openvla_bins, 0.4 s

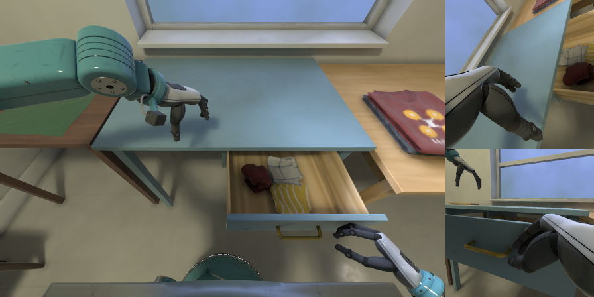R 321 253 428, -73 14 66, 0 -98 20, 14, tips 15 32 124, 21 62 125, 4 60 125. L -83 -62 421, 0 58 81, -64 62 -45, 90, tips 15 6 124, 21 -100 126, 4 -99 125. Base. Head 0 54. Camera 1209, 0 -58 -81

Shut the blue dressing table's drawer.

130 83 166 134 132 128 41 128 128 128 128 128 128 128 129 128 128 128 128 128 128 128 238 128 128 128 128 128 128 128 128 128 128 128 128 128 128
